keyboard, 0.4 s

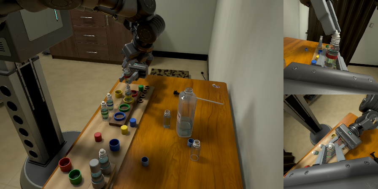R -59 359 772, -41 79 46, 74 0 67, 26. L -74 430 769, -38 0 -92, -92 0 38, 29. Base. Camera 590, -1 55 84, 100 2 0

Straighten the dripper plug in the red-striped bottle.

R> f1 x20 L> x10
